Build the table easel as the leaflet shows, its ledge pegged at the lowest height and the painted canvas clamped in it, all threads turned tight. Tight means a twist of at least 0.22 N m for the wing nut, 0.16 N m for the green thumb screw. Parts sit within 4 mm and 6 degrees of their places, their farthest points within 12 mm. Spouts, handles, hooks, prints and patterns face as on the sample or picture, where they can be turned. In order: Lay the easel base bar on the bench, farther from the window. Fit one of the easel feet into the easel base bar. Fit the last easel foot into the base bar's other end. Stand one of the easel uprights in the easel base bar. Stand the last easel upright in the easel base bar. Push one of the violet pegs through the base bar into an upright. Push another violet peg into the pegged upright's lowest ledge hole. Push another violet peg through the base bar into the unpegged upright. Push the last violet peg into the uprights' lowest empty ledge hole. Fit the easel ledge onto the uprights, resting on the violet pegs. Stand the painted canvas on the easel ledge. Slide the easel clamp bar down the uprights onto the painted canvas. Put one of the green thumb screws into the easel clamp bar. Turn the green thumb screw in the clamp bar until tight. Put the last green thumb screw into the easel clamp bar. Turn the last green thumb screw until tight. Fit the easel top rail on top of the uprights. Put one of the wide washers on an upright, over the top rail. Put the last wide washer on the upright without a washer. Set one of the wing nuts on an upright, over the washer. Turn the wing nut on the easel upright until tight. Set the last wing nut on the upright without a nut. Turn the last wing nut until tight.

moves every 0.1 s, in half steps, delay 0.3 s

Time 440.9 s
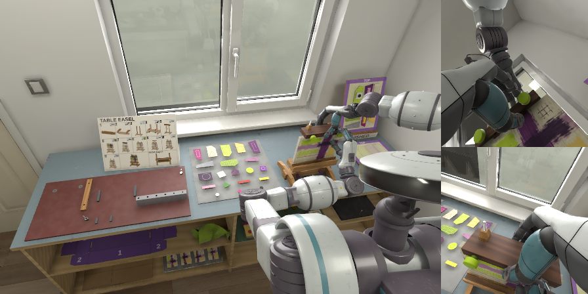C541 R624698512467594492477500597054t521515653i529588655m506589654e729621413 L637699498475509596485598487037t521471653i534414654m509414655e533721413

L562516517i500507499e563494504
L544498512i499507499e544490507
L521484506i500502500m501506498
L484474498i500499500m500506498
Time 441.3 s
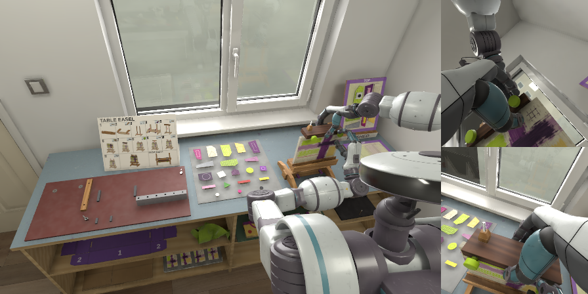C541 R624697512467594492477500597054t519515653i529588655m506590654e729621412 L645702500475508596486598488040t521471653i534412655m508410656e541722413

L453478490m500502499
L435488487m500500501e432502498
L437496487e435500497
L461512492m500499500
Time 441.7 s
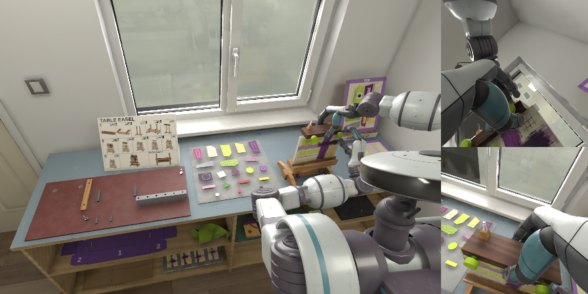C541 R624698512466594492477500597054t521515653i529588655m506589654e729621412 L645698500475509596485598487036t521471653i534414654m509415654e542721414

L492526498
L523524506
L546516512
L562514515i500504500e563496504
